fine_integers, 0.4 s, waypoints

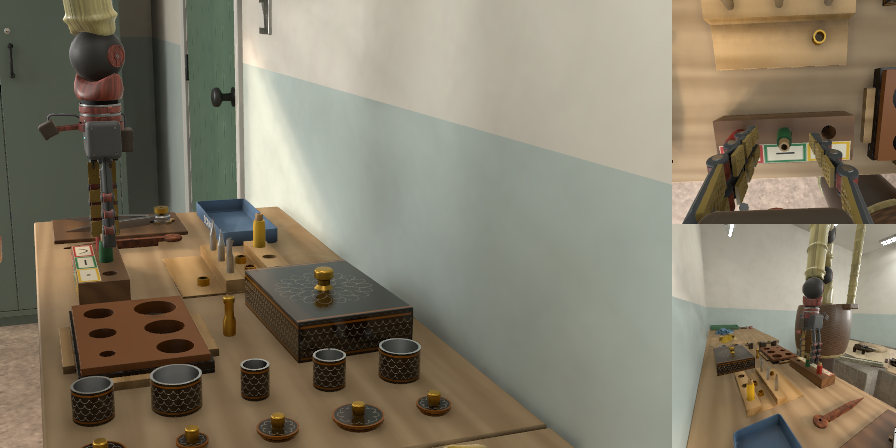R 332 294 92, 0 -1 -100, 8 -100 1, 66. Camera 345 -1112 449, 25 94 -25, 97 -25 1
33184,29389,9203,31313,1285,-15,6593

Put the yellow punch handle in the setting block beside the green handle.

41660,32349,11400,31365,1111,-23,6596
